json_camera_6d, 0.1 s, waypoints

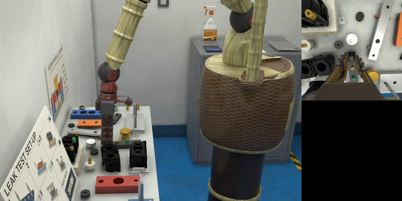R -173 150 1417, -7 91 40, -5 -41 91, 23. Camera 1611, 0 -91 -41
{"arm": {"position": [-0.173, 0.150, 1.417], "rotation": [-0.996, -0.045, -0.073, -0.049, -0.408, 0.912], "gripper": 0.023}}

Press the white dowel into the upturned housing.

{"arm": {"position": [-0.173, 0.150, 1.417], "rotation": [-0.996, -0.046, -0.070, -0.046, -0.407, 0.912], "gripper": 0.000}}
